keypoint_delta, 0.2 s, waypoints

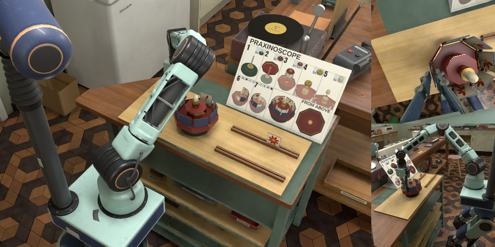R -21 1082 1242, 1 100 0, 85 -1 -53, 16. Base. Camera 1996, 0 70 71, 100 0 0

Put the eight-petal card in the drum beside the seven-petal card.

R500493500500501500500501500 B500500500
